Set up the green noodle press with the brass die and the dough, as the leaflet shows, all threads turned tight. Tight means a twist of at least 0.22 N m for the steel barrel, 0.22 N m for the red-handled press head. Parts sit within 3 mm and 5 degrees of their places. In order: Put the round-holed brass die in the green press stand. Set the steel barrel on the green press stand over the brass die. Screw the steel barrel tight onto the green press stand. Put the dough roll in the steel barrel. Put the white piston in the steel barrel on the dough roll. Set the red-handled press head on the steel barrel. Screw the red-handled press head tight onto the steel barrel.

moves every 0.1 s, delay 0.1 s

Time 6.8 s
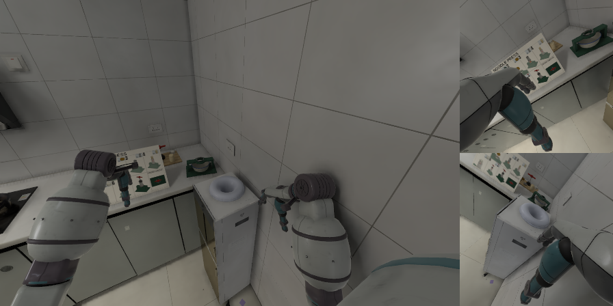C529 R541636367500600500454499589119t521486652i530630654m506630655e563665272 L386626387500600501545501411119t521513652i530370654m506370654e395629264 E473529

hold
R500504496500499500500e509500493 L499498495500501500500t500497501i500503501m500504500
R500510489500497500500e524500482 L498496487500503500500t500493501i500507501m500507500
R500518479500493500500e543498467 L496492475500505500500t500490501i500510501m500510500
R500526469500490500500e544498452 L494488463500508500500t500490500i500510500m500510500
R500531462500489500500e529498443 L492484456500510500500t500490500i500509500m500511500
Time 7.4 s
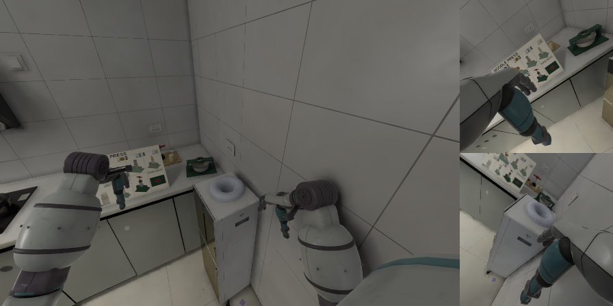C529 R541643359500600500446500584119t521486652i530630654m506630655e578665259 L385623377500600501539501408101t522503653i530382655m506381654e391631257 E473529

R500534460500488501500e530494438 L491485453499511499500t500490500i500510500m500511500
R499534460500488501500e536488438 L490485452499511499500t500494500i500509500m500505500
R500536460500487500500 L490485451499511499500t500495500i500503500m500505500
R500537459500487500500 L491484450499511499500t500499500i500499500m500501500
R500537459500487501500e533476445 L491484450499511499500t500493500i500502500m500503500
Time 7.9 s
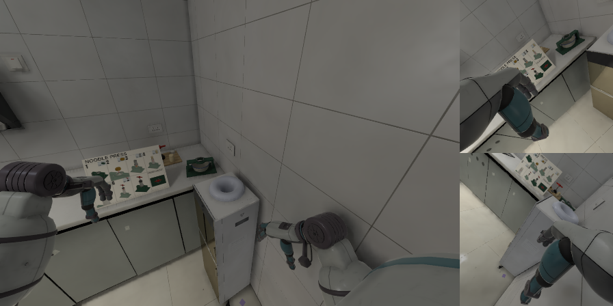C529 R540660340500600501430500571119t521486652i530630654m506630654e590661234 L380615355499600502521502402081t522493653i530392655m506391654e383633243 E473529

R499537459499487501500e537472450 L490484450499511499500t500499500i500500499m500501500
R500537459499487500500 L490484450498511499500t500498500m500501500e474491462
R500535461500488500500 L490483450498511500500t500501500i500501500m500501500e465481454
R500534462500489500500 L489485449499511499500e460474446
R499526469500490501500 L490484451499511499500m500501500e469477450
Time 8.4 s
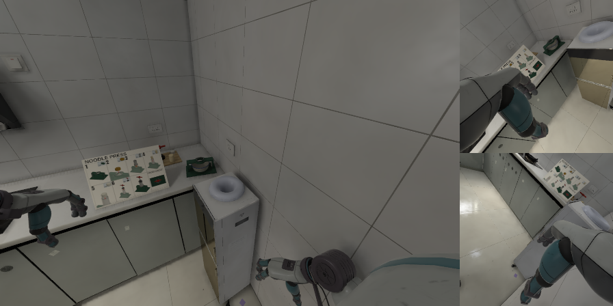C529 R540681316500600501415500552119t521486652i530630654m506630654e604646203 L376606325499600501499501400077t522490653i530393655m506393655e366628216 E473529

R500518478499493500500 L491485455499510499500e479482457
R500511489499496500500 L494488465499508499500e481479460
R500506496 L496492476499506498500e483480468
L497495486
L498499494499501499500
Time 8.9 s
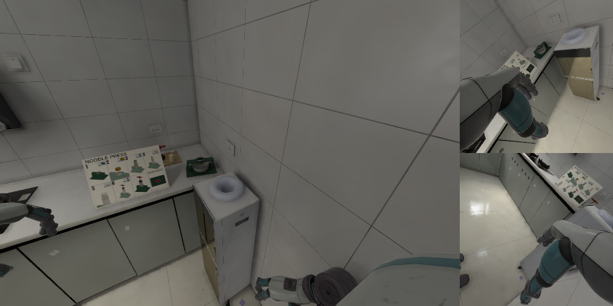C529 R540686310500600500411500546119t521486652i530630654m506630654e605643198 L373601309499600501487501401077t522491653i530394655m506393655e358619199 E473529

R500499501
hold
hold
hold
B502502499
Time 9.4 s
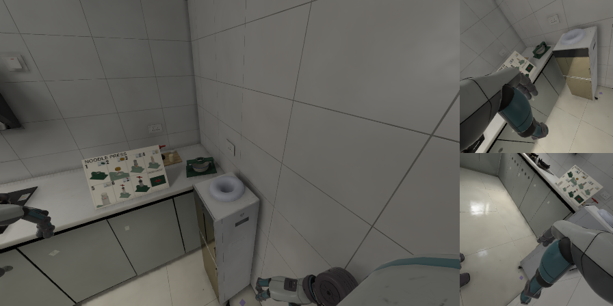C529 R540686310500600500411500546119t521486652i530630654m506630654e606643198 L373601308500600500486500401077t522491653i530394655m506393655e357618198 E473529

B503504497
B505507494
B507509493
B509511492
B511513490
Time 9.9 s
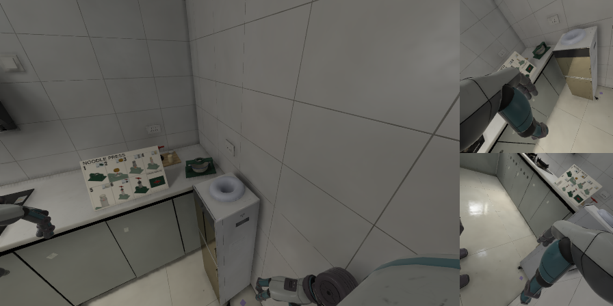C529 R540686310500600500411500546119t521486652i530630654m506630654e606643198 L373601308500600500486500401077t522491653i530394655m506393655e357618198 E473529

B513515488
B514517486
B516519485
B517521483
B519523482
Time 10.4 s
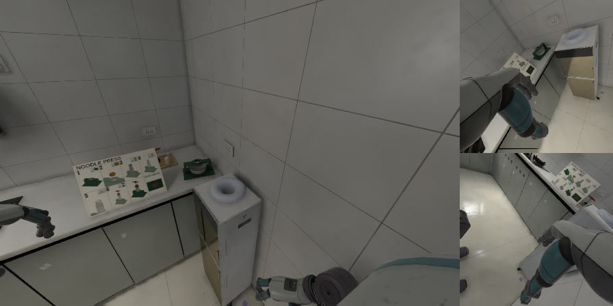C529 R540686310500600500411500546119t521486652i530630654m506630654e606643198 L373601308500600500486500401077t522491653i530394655m506393655e357618198 E473529

B520525481
B522527480
B524528478
B525530476
L499501501 B526531475
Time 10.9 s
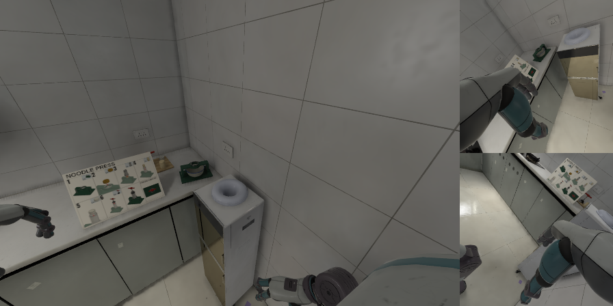C529 R540686310500600500411500546119t521486652i530630654m506630654e606643198 L373601308500600500486500401077t522491653i530394655m506393655e357618198 E473529

B527533474
B528534473
B529535473
B530536472
B532537471
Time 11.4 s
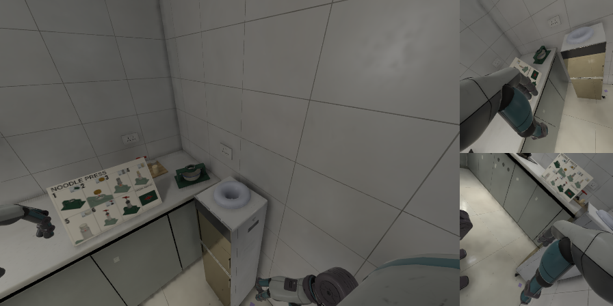C529 R540686310500600500411500546119t521486652i530630654m506630654e608643199 L373601308500600500486500401077t522491653i530394655m506393655e360618196 E473529

B532538470
B533538469
B533539469
B534540468
B534540468
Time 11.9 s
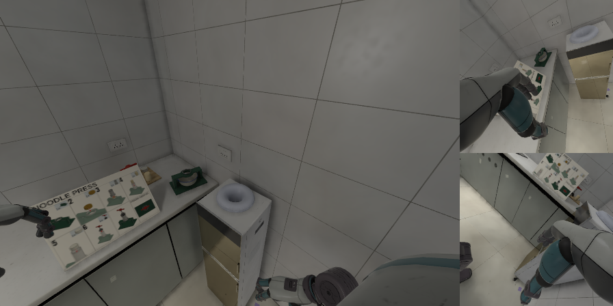C529 R540686310500600500411500546119t521486652i530630654m506630654e606643198 L373601308500600500486500401077t522491653i530394655m506393655e357618198 E473529

B534540468
B534540468
B534541468
B534541468
B534540468
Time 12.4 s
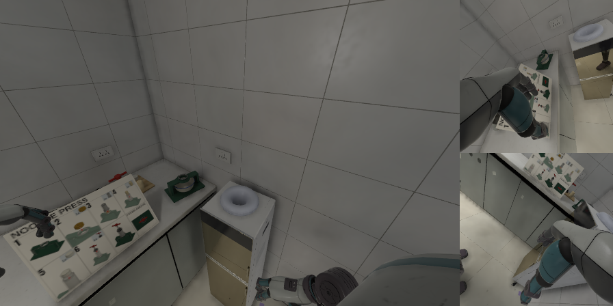C529 R540686310500600500411500546119t521486652i530630654m506630654e606643198 L373601308500600500486500401077t522491653i530394655m506393655e357618198 E473529

B534540468
B534540469
B533539469
B532538470
B532537470
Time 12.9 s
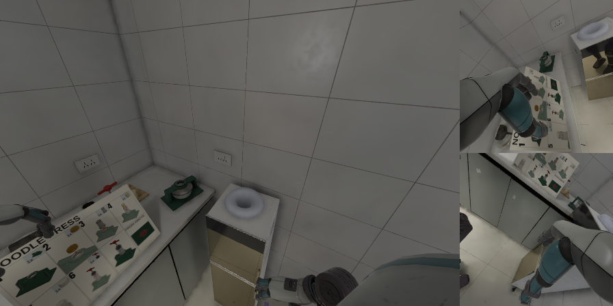C529 R540686310500600500411500546119t521486652i530630654m506630654e606643198 L373601308500600500486500401077t522491653i530394655m506393655e357618198 E473529

B531537471
B530536472
B529535473
B528533473
B527532474
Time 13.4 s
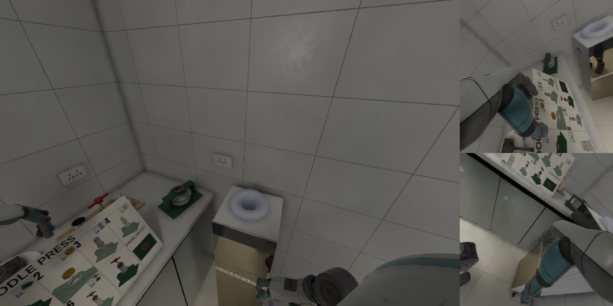C529 R541686310500600500411500546119t521486652i530630654m506630654e606643198 L373601308500600500486500401077t522491653i530394655m506393655e358618198 E473529

B526531476
B524529478
B523527478
B521526479
B520524481
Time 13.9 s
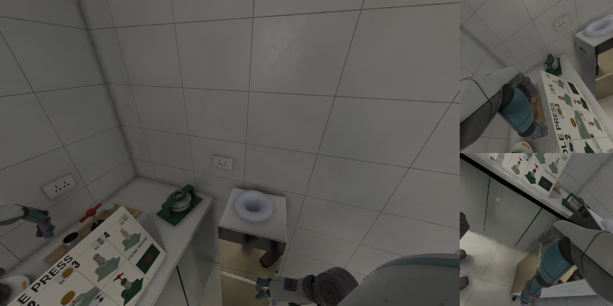C529 R540686310500600500411500546119t521486652i530630654m506630654e606643198 L373601308500600500486500401077t522490653i530394655m506393655e357618198 E473529

B518522483
B517521484
B515519485
B514517487
B512514489
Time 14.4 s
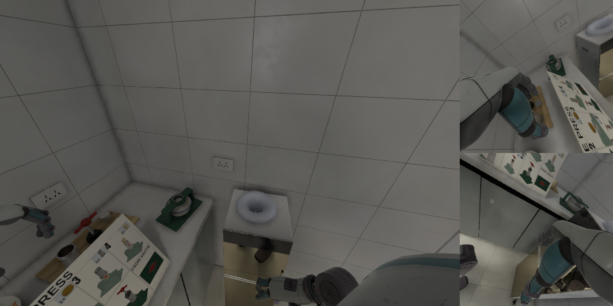C529 R541686310500600500411500546119t521486652i530630654m506630654e606643198 L373601308500600500486500401077t522491653i530394655m506393655e358618198 E473529

B510512491
B508510492
B506508494
B505506495
hold
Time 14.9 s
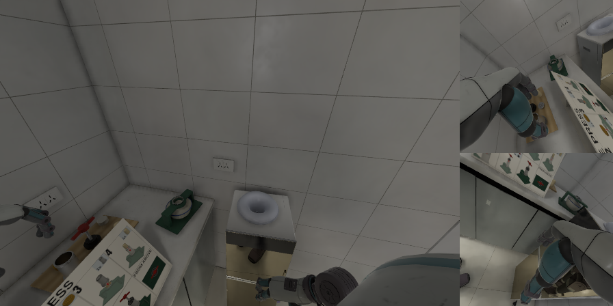C529 R540686310500600500411500546119t521486652i530630654m506630654e606643198 L373601308500600500486500401077t522491653i530394655m506393655e357618198 E473529

B501501499
hold
hold
hold
hold
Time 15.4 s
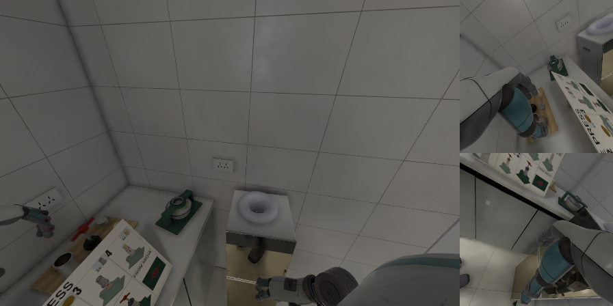C529 R540686310500600500411500546119t521486652i530630654m506630654e606643198 L373601308500600500486500401077t522491653i530394655m506393655e357618198 E473529

hold
Le495492494
Le486479484
Le481470478
Le482468478
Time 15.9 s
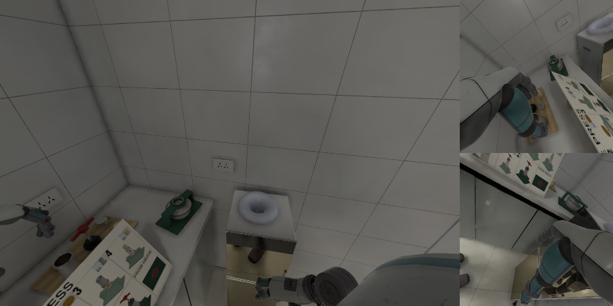C529 R540686310500600500411500546119t521486652i530630654m506630654e606643198 L373601308500600499486499401077t522491653i530394655m506393655e352611192 E473529

L499499500e483467479
Le485466480
Le486466481
Le487465482
Le489467484
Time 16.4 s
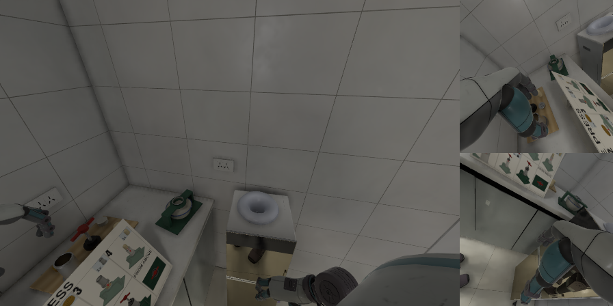C529 R540686310500600500411500546119t521486652i530630654m506630654e606643198 L373601308500600499486499401077t522491653i530394655m506393655e345593183 E473529

Le491468486
Le492469487
Le493473489
hold
hold
